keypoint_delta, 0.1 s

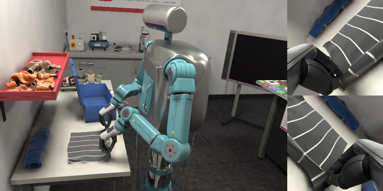R -171 712 1277, 5 100 1, -97 5 -22, 0, tips 13 37 125, 20 50 125, 5 50 126. L -126 712 1033, 5 100 1, 98 -5 17, 0, tips 16 -41 122, 21 -54 125, 4 -52 123. Base. Camera 768, 2 37 93, 100 -6 0

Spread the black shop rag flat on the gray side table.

R490508500503500499503500499t504523491i499484493m500493496 L490509499502500499502500498t502487495i499510495m500502499
